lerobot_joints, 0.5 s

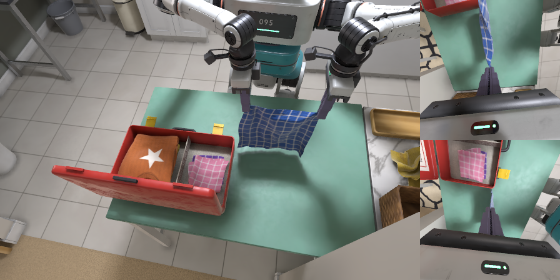R joints 126 8 -104 72 -55 88 -36, 483 9 268, 8 10 -99, -99 -11 -9, 2. L joints 129 45 -103 95 115 -98 -35, 459 232 268, 9 -2 -100, -99 -10 -9, 2. Torso joints 285. Base. Camera 979 109 932, -46 -23 -86, -29 95 -9
{"right_j1.pos": 126.2, "right_j2.pos": 8.5, "right_j3.pos": -103.6, "right_j4.pos": 71.9, "right_j5.pos": -55.0, "right_j6.pos": 87.6, "right_j7.pos": -36.2, "right_grip.pos": 1, "left_j1.pos": 128.8, "left_j2.pos": 45.3, "left_j3.pos": -103.2, "left_j4.pos": 94.8, "left_j5.pos": 115.2, "left_j6.pos": -98.2, "left_j7.pos": -35.0, "left_grip.pos": 1, "t1.pos": 284.7, "forward.pos": 0.0, "left.pos": 0.0, "turn_left.pos": 0.0}

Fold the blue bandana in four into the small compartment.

{"right_j1.pos": 125.8, "right_j2.pos": 9.0, "right_j3.pos": -103.8, "right_j4.pos": 73.5, "right_j5.pos": -55.4, "right_j6.pos": 86.6, "right_j7.pos": -35.1, "right_grip.pos": 0, "left_j1.pos": 128.3, "left_j2.pos": 46.4, "left_j3.pos": -103.4, "left_j4.pos": 96.5, "left_j5.pos": 114.6, "left_j6.pos": -97.5, "left_j7.pos": -34.7, "left_grip.pos": 0, "t1.pos": 284.7, "forward.pos": 0.2, "left.pos": -0.1, "turn_left.pos": 0.0}
